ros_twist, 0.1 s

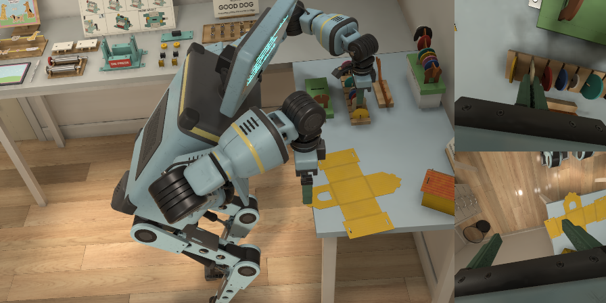R 329 -354 327, 0 0 -100, 0 100 0, 110. L 556 210 70, 0 -1 -100, -1 100 -1, 4. Base. Camera 271 -1170 1268, -10 70 -71, 99 2 -12

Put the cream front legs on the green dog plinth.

right_twist: {linear: {x: 0.000, y: 0.000, z: 0.000}, angular: {x: 0.00, y: 0.00, z: 0.00}}
right_gripper: {position: 0.110}
left_twist: {linear: {x: -0.014, y: 0.004, z: 0.126}, angular: {x: 0.00, y: 0.00, z: 0.00}}
left_gripper: {position: 0.000}
cmd_vel: {linear: {x: 0.000, y: 0.000}, angular: {z: 0.00}}
